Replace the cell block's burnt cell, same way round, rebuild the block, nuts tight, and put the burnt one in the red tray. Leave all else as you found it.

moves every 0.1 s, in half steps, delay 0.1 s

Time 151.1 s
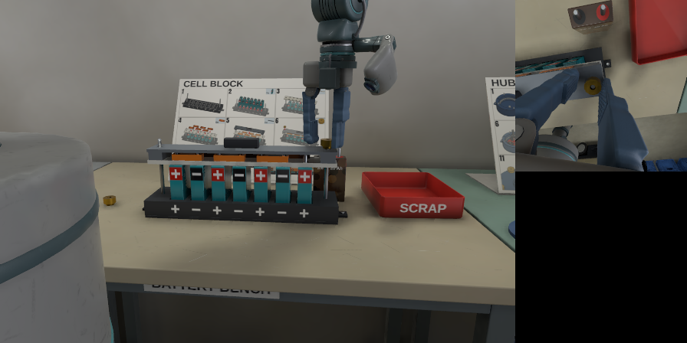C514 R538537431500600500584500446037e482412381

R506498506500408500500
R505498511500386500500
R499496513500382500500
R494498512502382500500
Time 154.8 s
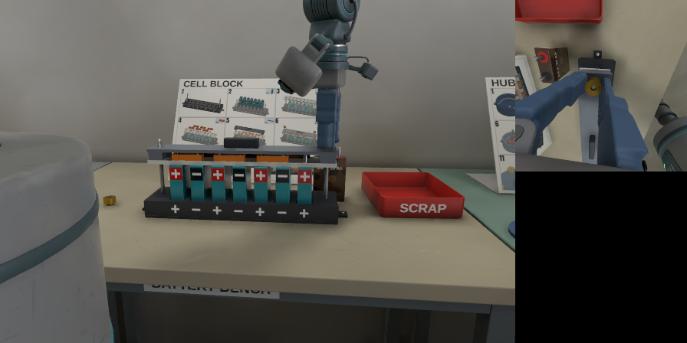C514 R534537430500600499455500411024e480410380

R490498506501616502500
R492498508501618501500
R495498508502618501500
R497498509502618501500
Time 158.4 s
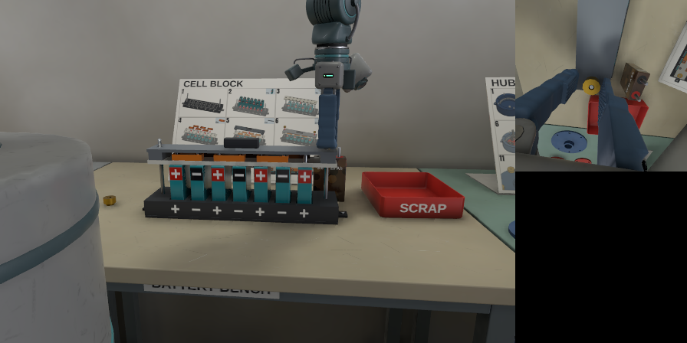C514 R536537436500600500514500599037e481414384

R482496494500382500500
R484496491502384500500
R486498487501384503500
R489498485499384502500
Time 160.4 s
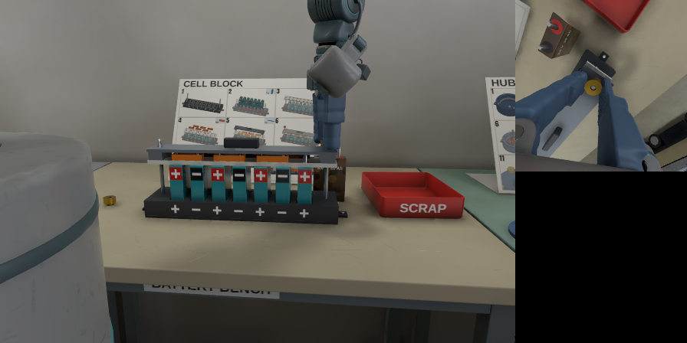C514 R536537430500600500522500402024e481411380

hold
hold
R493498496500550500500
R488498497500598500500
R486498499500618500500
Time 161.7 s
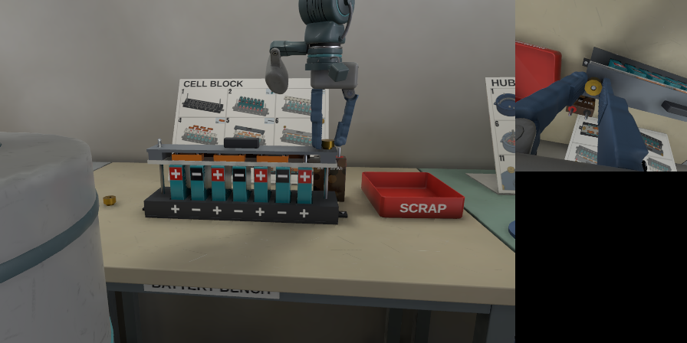C514 R532537433500600499402500522024e479411382

R504498507500618500500
R508498505501620497500
R508498503500620497500
R510498499499618497500
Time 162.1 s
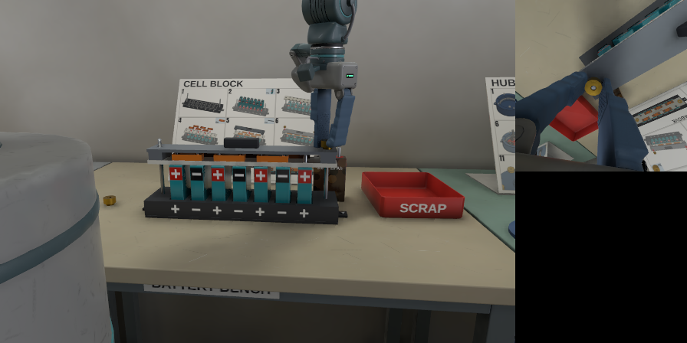C514 R534538435499600500456500590024e480412383

R511498498498618499500
R511498495498618500500
R509498493498618498500
R510498491497618499500
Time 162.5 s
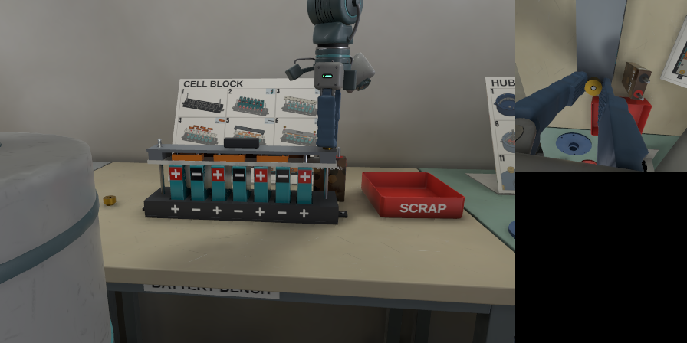C514 R536538435500600500541500591024e481413383

R507498489498616501500
R505496487500596500500
R502496490498572499500
R501496494497540501500
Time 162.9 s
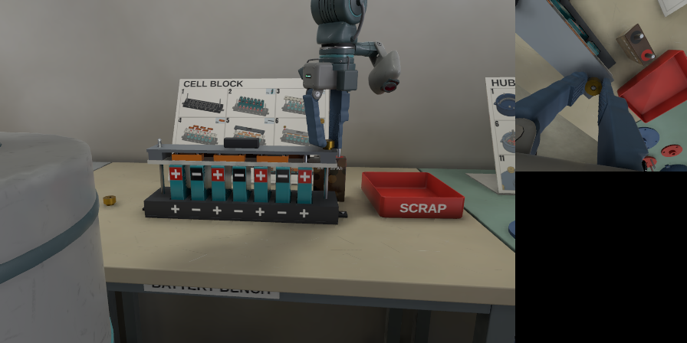C514 R538538434500600501593500537024e482413382

hold
R499496498500502500500
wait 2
R499496498500500500513
hold
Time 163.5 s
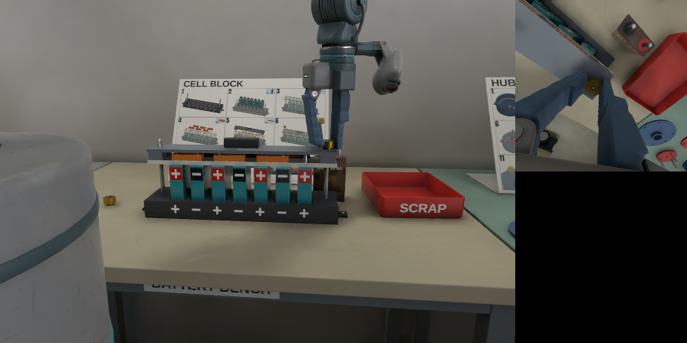C514 R538538433500600500597500526024e482413382

hold
hold
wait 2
R499496498
R501480498
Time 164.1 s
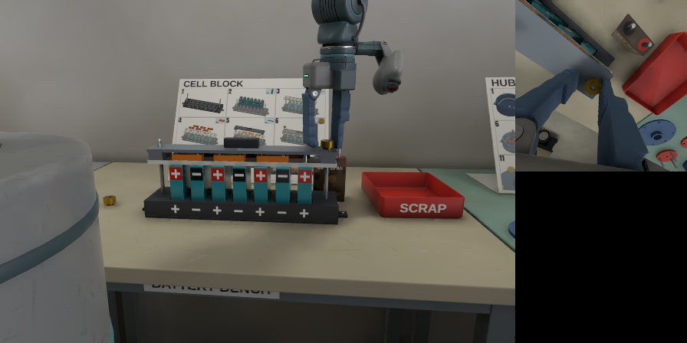C514 R538537433500600500597500526037e482413382

R498462499500496500500
R477438502500480500500
R449426504500458500500
R417432507500432500500
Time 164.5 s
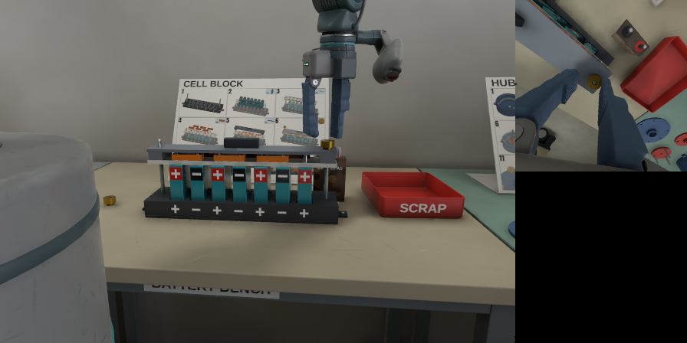C514 R537531434500600500595500532037e480409380

R390454510500410500500
R377476514500398500500
R373490513499394501500
R373502513500394503500
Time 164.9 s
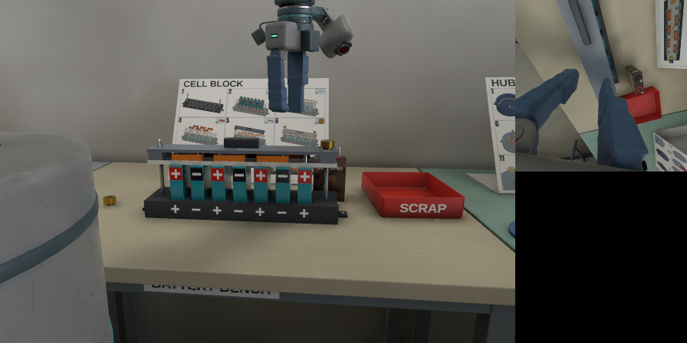C514 R516520437501600500559499581037e466397378

R374506513501394502500
R374508512500394502500
R372510513500394502500
R374512514500394502500
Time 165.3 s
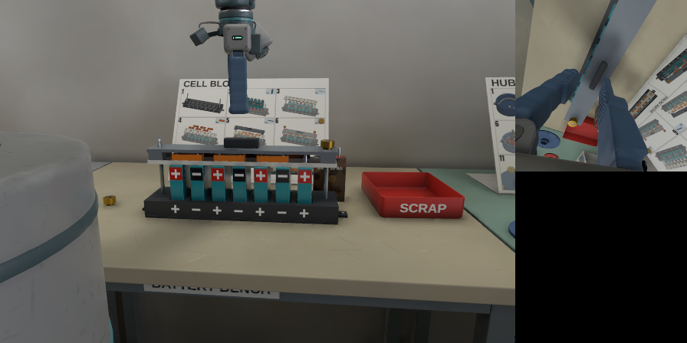C514 R489521440501600500483500599037e452392379

R373512512499394502500
R373512513501396503500
R374514514500396503500
R375520513499396503500
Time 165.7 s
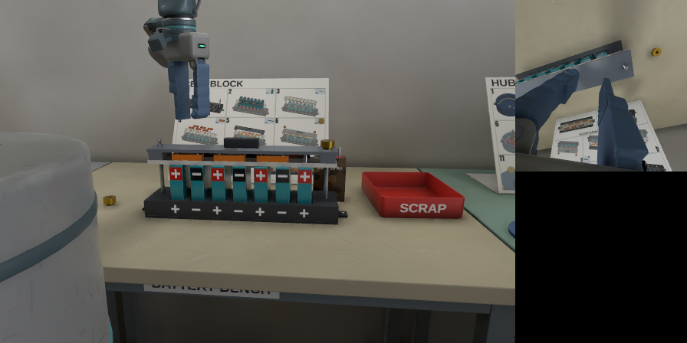C514 R462524443501600500418501558037e440390381

R377528513499396503500
R382542513500402502500
R388558512500408502500
R403578510500420502500
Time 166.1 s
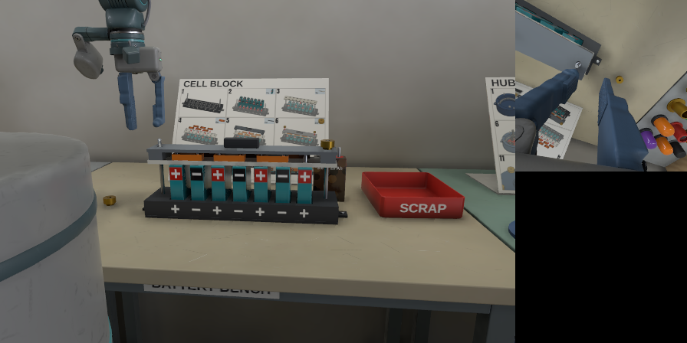C514 R436531447501600500401501485037e429392386

R420594511501434503500
R444604507501452503500
R464602503501470503500
R482580501500486503500
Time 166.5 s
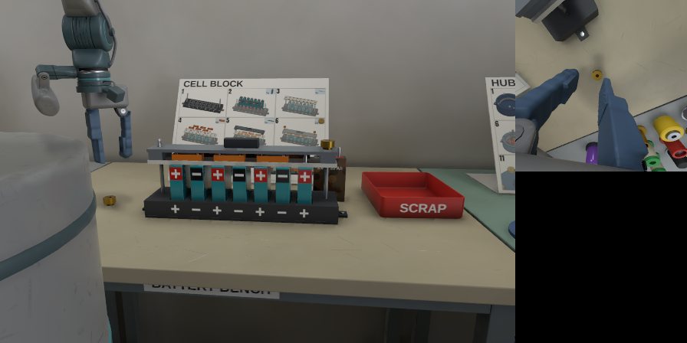C514 R419550449501600500421500439037e420403399

R494552500502496501500
R500524500
hold
hold
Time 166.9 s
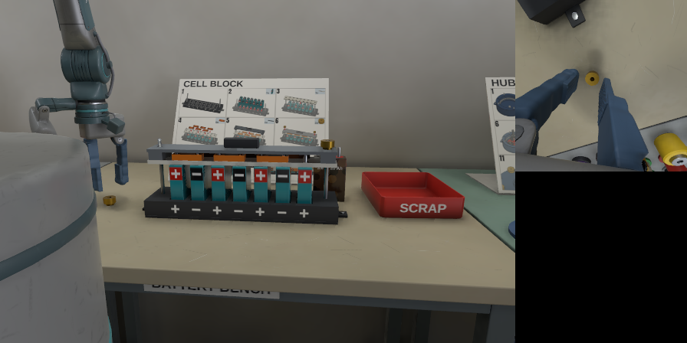C514 R417562449500600499425500434037e418412407

hold
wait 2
R500500500
R501500501
hold
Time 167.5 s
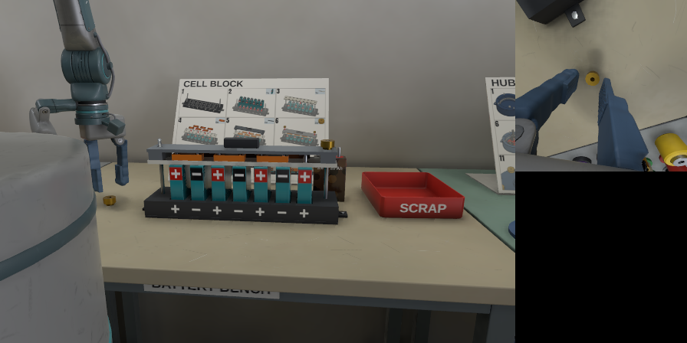C514 R417563449500600500425500434037e418412407

hold
hold
R500508497500498500500
R499520499
R500530500
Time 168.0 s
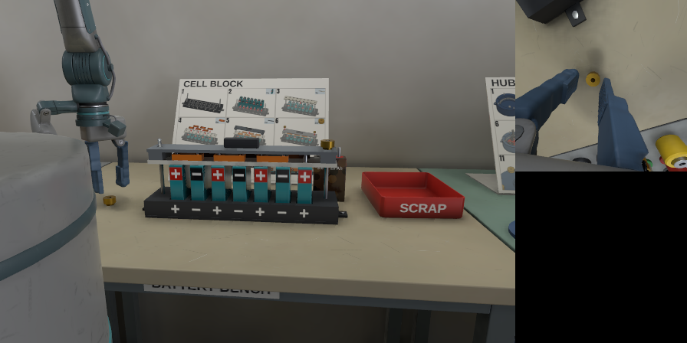C514 R417564449500600500425500433037e418413407

R501532501
R503526500
R501514501
R501506499
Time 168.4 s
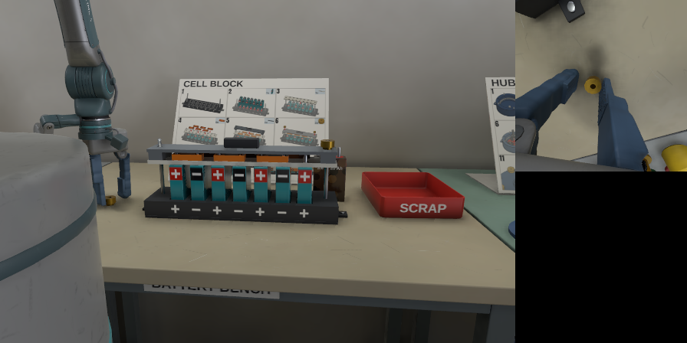C514 R417571450500600500425500433037e418418411

hold
hold
R499496499500500500463
hold
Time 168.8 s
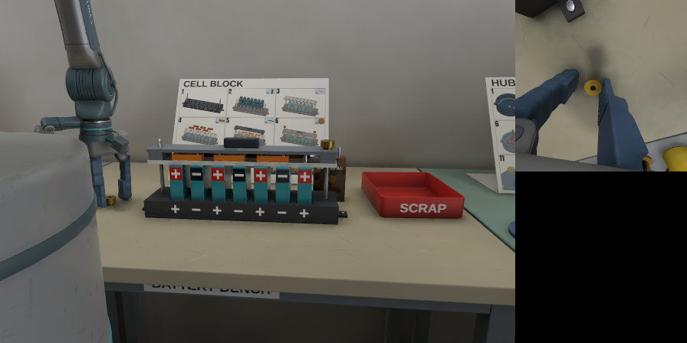C514 R417571450500600500425500433037e418419411

hold
R501498499
hold
hold
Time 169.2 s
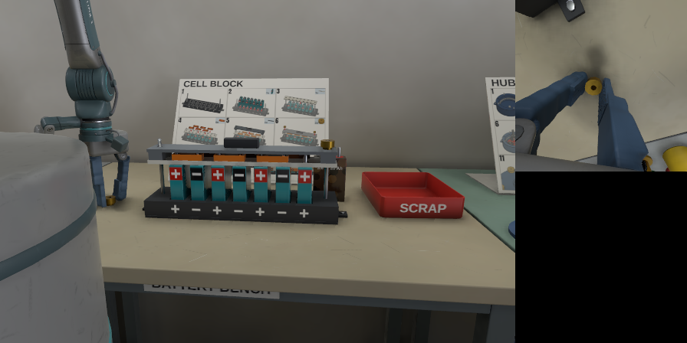C514 R417571450500600500425500433024e418419411

hold
R500482497500498500500
R504460496500492500500
R518430492501474501500
R535408489501452501500
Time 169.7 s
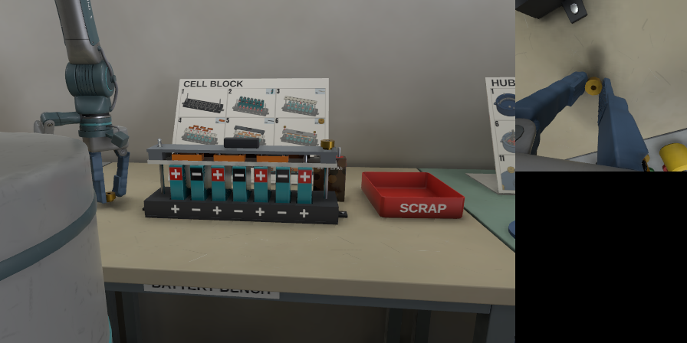C514 R417568450500600500427500431024e419416410

R555396482500428500500
R565396480499408498500
R572404478499398498500
R575410477499394498500
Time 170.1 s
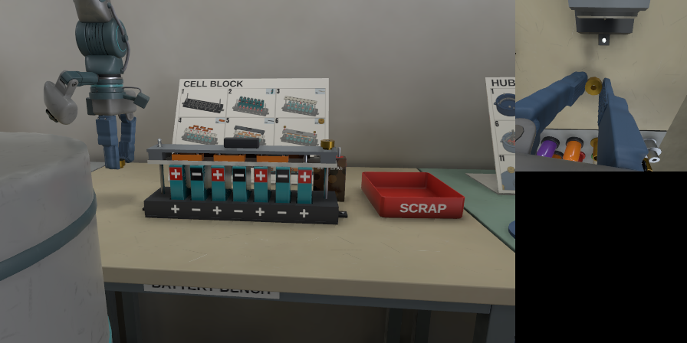C514 R428547447499600501470501405024e425400397

R576416478500392498500
R577424478498392498500
R570442478499402497500
R558460482499416497500
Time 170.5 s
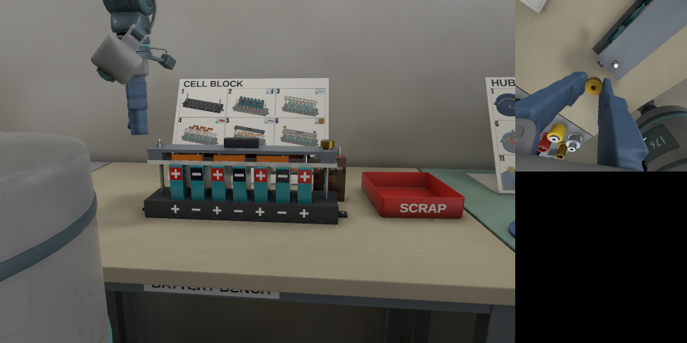C514 R444529442499600501547501412024e433390383

R538488487500444497500
R520508492499470499500
R508510497
R500502497
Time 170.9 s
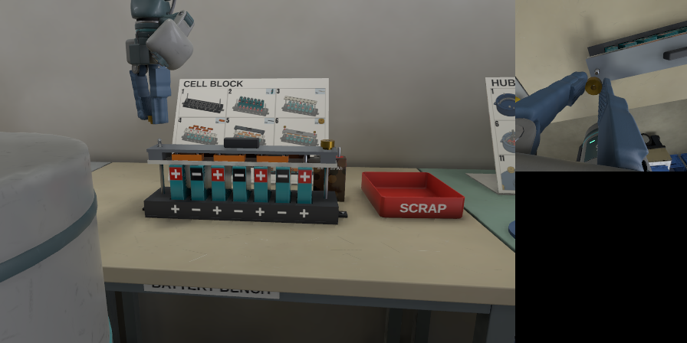C514 R453526440500600500580500440024e437388380

R498498497502500499500
hold
hold
hold
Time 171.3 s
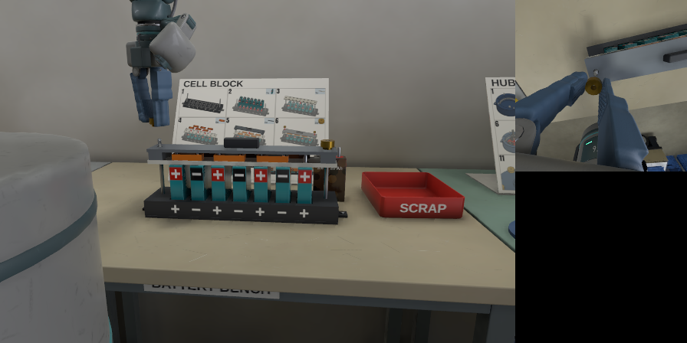C514 R453527440500600500581500441024e437389380

hold
R498496497
hold
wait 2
R499506506
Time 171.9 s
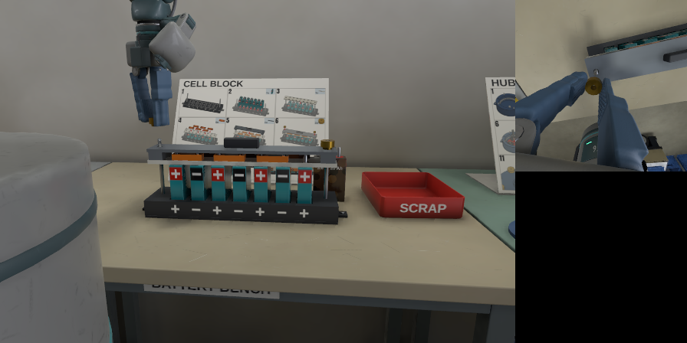C514 R453527440500600500581500441024e437389380

R503516510
R503522508
R501522502
R499518498
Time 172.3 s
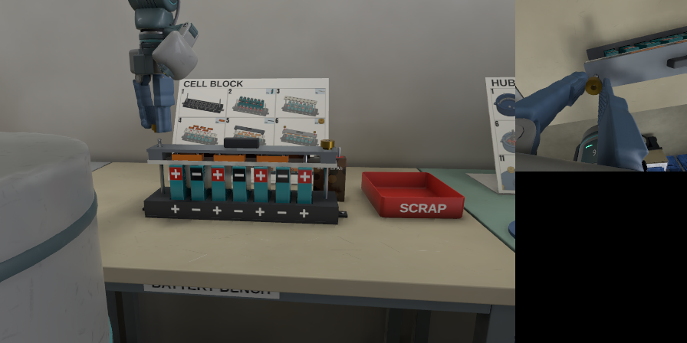C514 R454531441500600500581500441024e438391383

R499512498
R498512497
R498514497
R499514498
